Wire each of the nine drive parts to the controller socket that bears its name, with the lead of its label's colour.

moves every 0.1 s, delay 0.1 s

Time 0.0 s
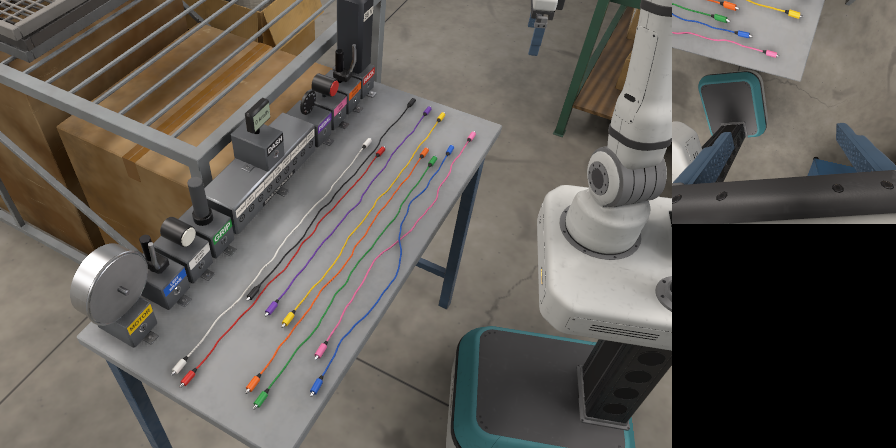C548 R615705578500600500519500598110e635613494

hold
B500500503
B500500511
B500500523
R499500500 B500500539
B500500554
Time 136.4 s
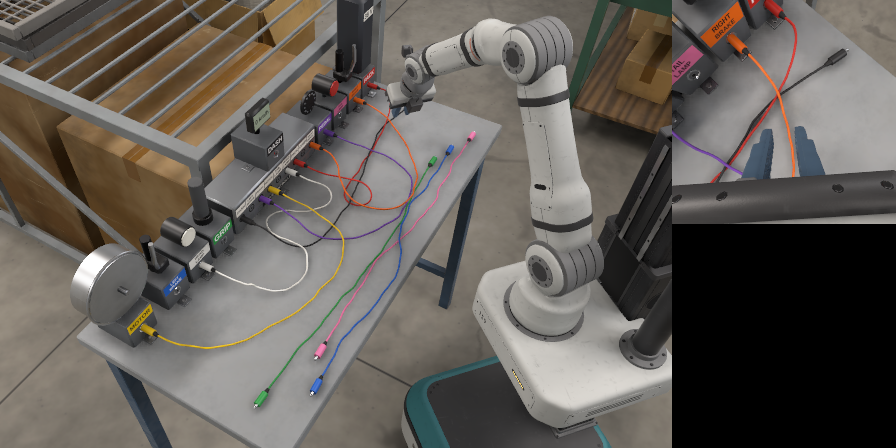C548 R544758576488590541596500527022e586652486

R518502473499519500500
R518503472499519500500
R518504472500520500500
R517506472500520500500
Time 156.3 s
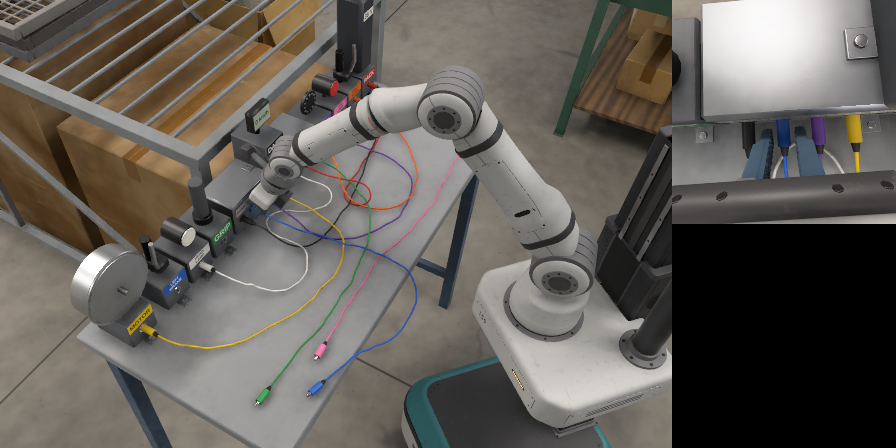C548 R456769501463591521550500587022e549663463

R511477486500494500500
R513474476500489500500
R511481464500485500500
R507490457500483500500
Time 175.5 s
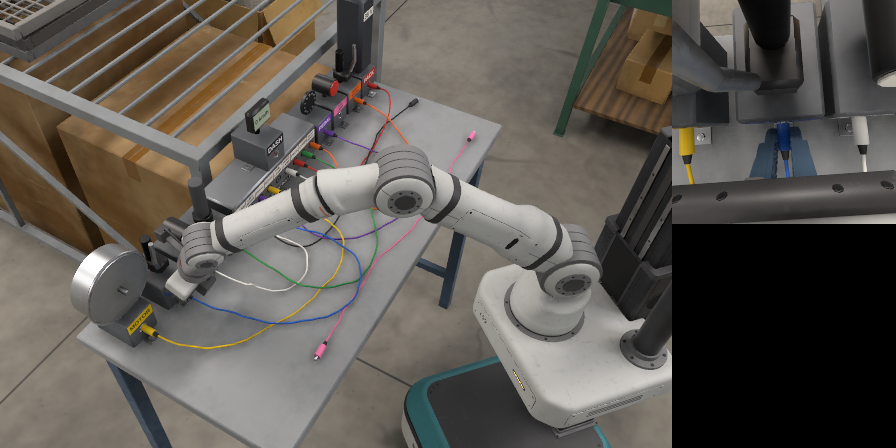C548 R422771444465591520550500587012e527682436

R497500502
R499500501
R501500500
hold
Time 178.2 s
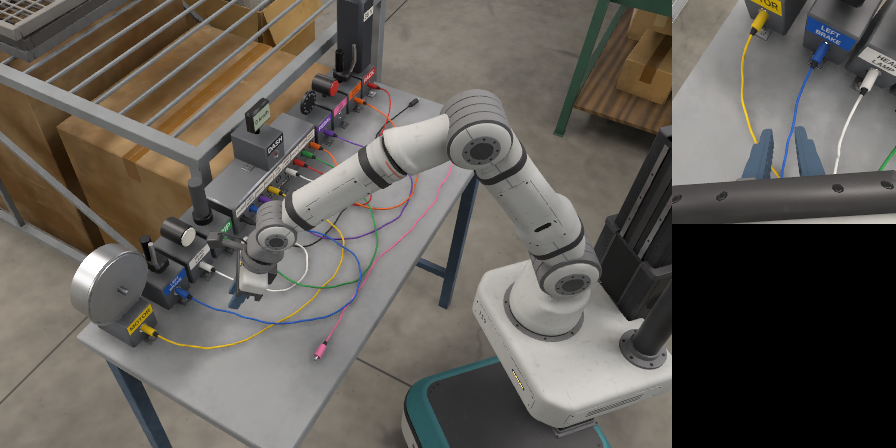C548 R453758431458591496489500599022e554656437

R531499489500481500500
R530500489500481500500
R531500490500481500500
R531502490500481499500
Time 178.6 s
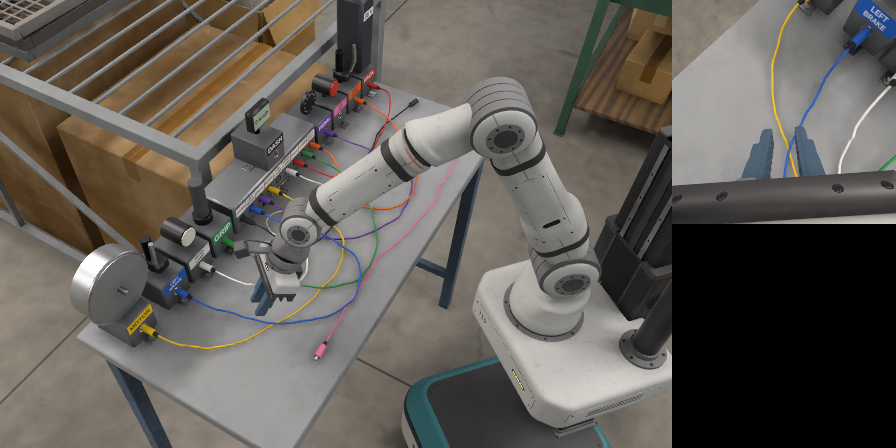C548 R465758426460591485463500593022e562651438

R531503490500481499500
R530503490500480499500
R531504490500480500500
R531504491500481500500
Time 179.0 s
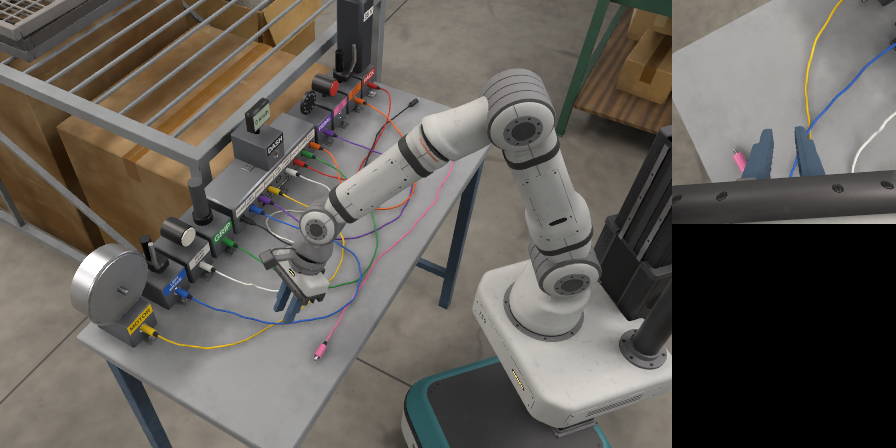C548 R478759422467591474439500579022e568648439

R531505491500481500500
R530505490500481500500
R527509490500481499500
R522513489500482499500
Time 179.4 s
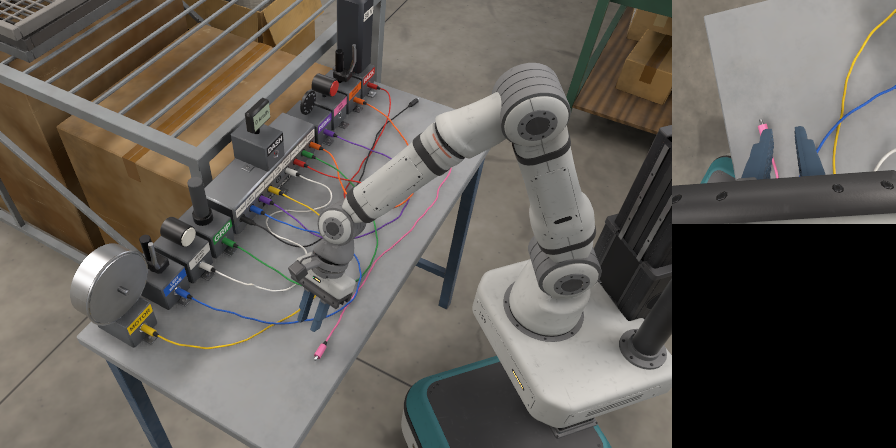C548 R490761418474591466421500561022e573646440

R514516490500485500500
R506516491500489500500
R501512494500493500500
hold
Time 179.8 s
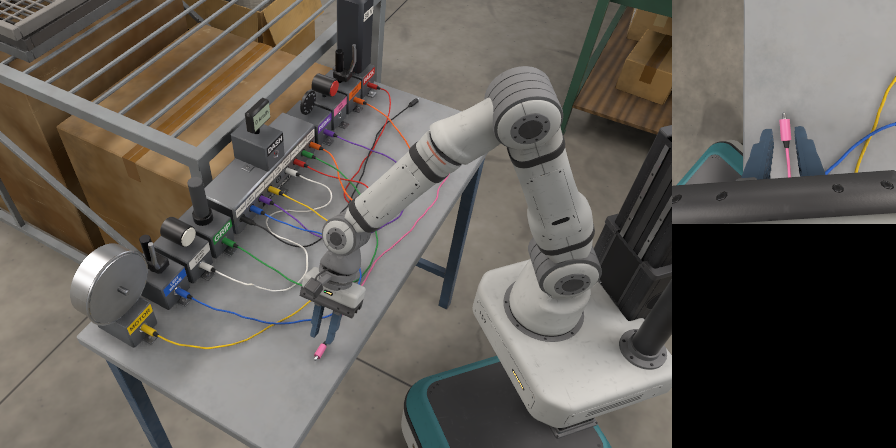C548 R495767414481591462410500544022e570647439

hold
hold
hold
R498507499500501500500
R498513499500502500500
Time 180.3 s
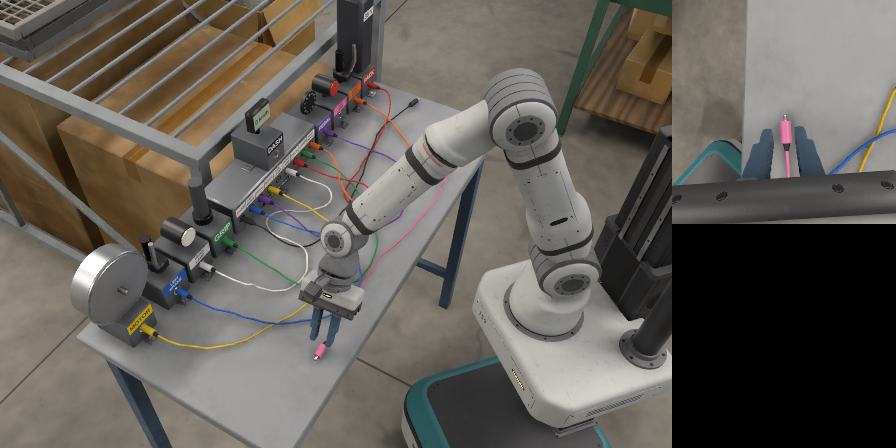C548 R495768414482591462410500543022e569647439

R498516499
R498513499501501500500
R499511499
R499509499500501500500
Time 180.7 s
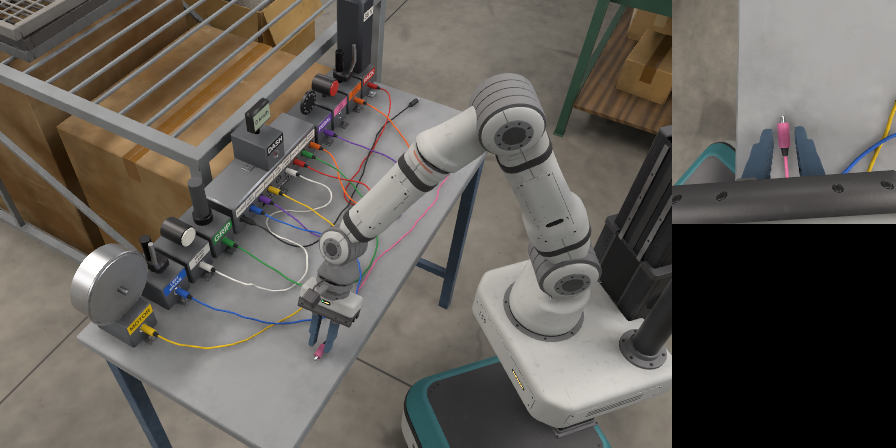C548 R494773413481591462410500545022e564650438

R500509500
R501508501
R501505500
hold
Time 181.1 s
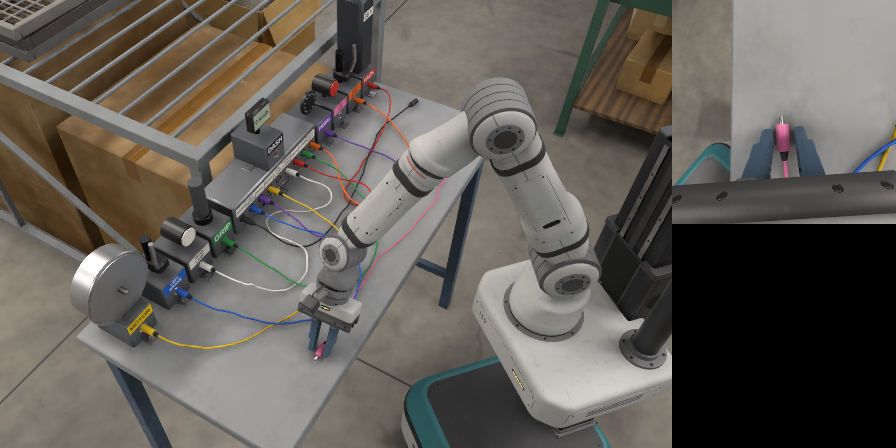C548 R494777413481591463411500545022e562651438

R500501500
R500501500500500500478
hold
hold
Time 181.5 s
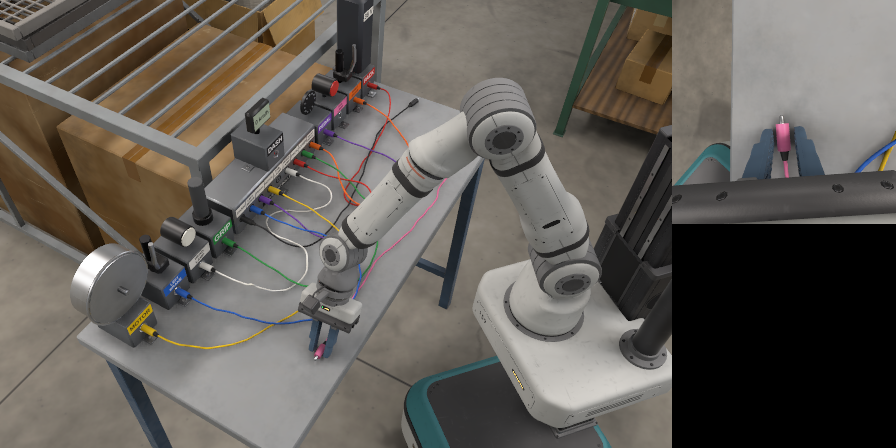C548 R494777413481591462411500545017e561651438

hold
hold
hold
R499493500501501500500
R499482501501504500500
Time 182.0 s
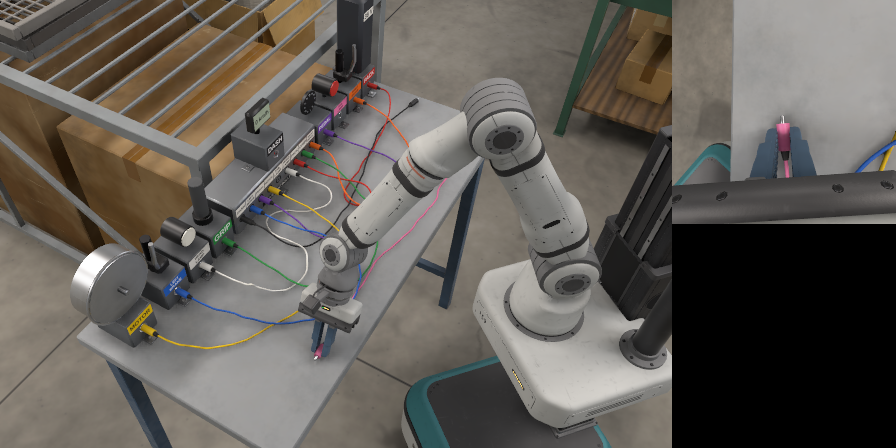C548 R494777413481591462411500545012e561651438

R497468503500507500500
R495460508499510500500
R487462519500514500500
R480470530500517500500
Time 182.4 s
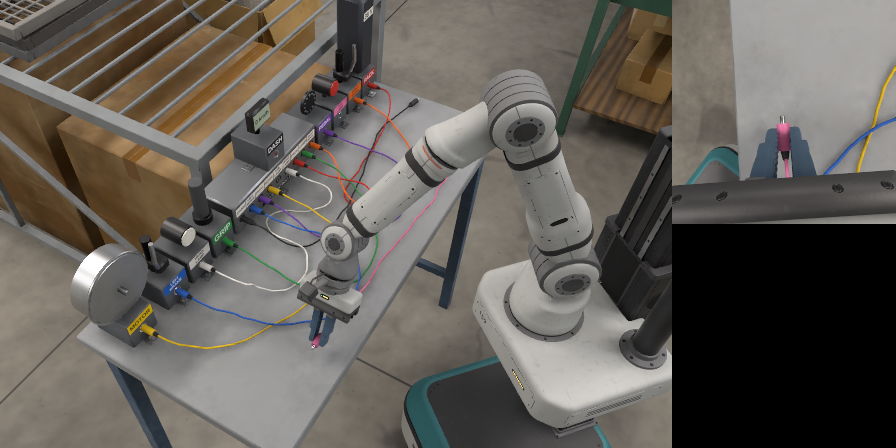C548 R493767415478591464415500553012e570647439

R475479538500519500500
R473484541500519500500
R474487542500519500500
R476489542500519500500
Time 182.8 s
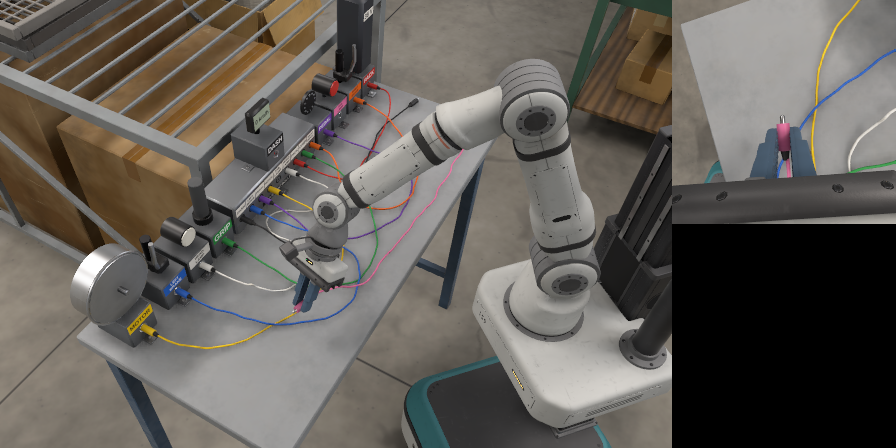C548 R484757429470591471431500573012e573645442

R479492543500519500500
R483494544501519501500
R488497546501519501500
R492499546501519500500
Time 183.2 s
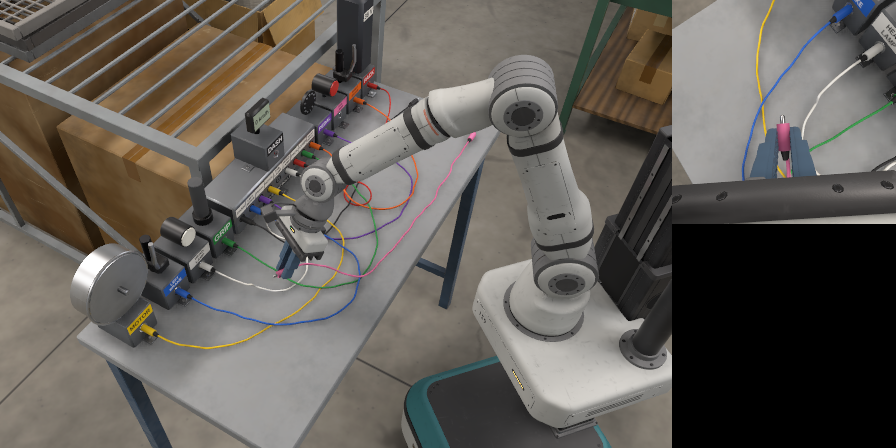C548 R475753446463591480453500588012e571647447

R495501547500519500500
R498503547500519500500
R502505548500519500500
R504506548501518500500
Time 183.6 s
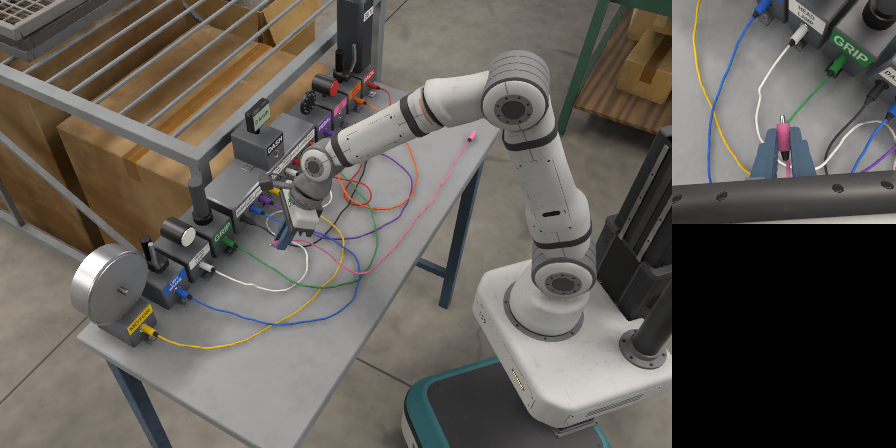C548 R472753465459591490478500598012e570648451

R507507549501518500500
R509508549501519500500
R511510550500519500500
R511510550500519500500
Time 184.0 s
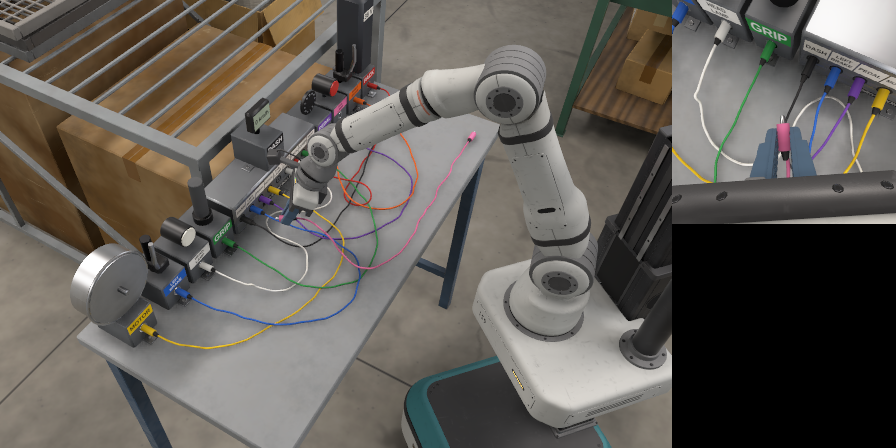C548 R475756485458591502504500600012e569649457

R511510550500519500500
R510510548501519500500
R508512545501517500500
R504512541501516500500
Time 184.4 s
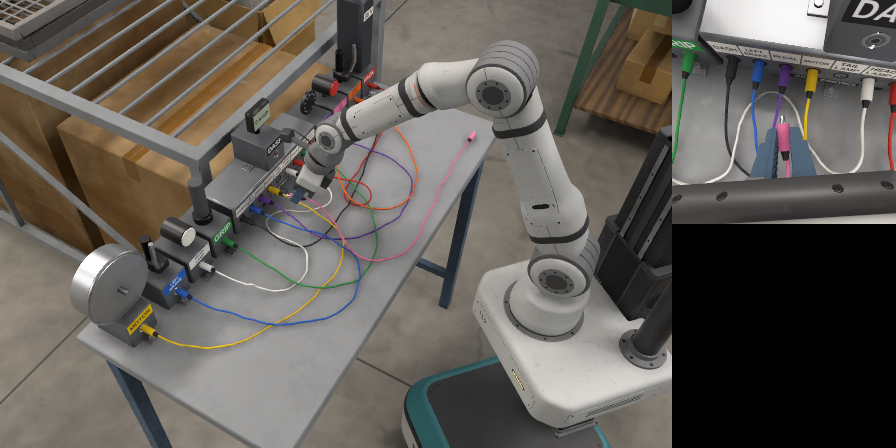C548 R479760505460591512530500595012e567651464

R498513532500512500500
R492515523500509500500
R489514515500506500500
R489512509
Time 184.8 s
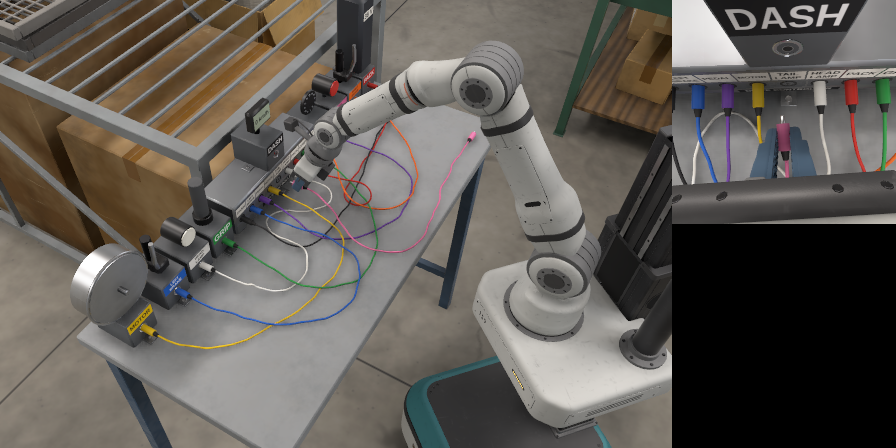C548 R478766519463591520547500588012e562655470

R493507504501502501500
hold
R500500500500500500500
hold
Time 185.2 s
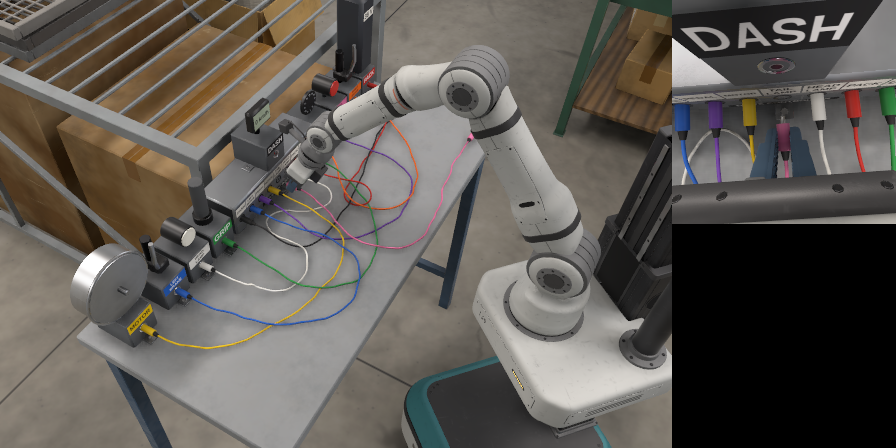C548 R475769521463590522550500586012e559658472

hold
hold
R495500503
R491500506
